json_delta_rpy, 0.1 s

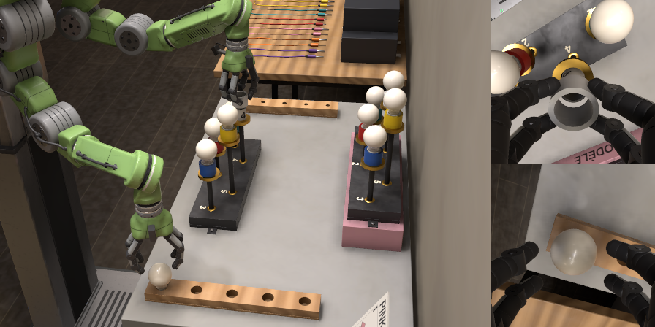R 391 -373 106, 0 0 -100, 94 35 0, 61, tips 19 -39 146, 18 38 146, -18 39 147, -18 -39 146. L 482 167 255, 0 0 -100, 49 87 0, 24, tips 19 20 146, 18 -20 146, -18 -20 146, -18 21 146. Base. Camera 844 -1428 1121, -18 81 -56, 98 19 -4

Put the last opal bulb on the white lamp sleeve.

{"right": {"position": {"x": -0.1, "y": -0.7, "z": -1.7}}, "left": {"position": {"x": -0.2, "y": 0.0, "z": -0.3}, "grip": 0.07}}
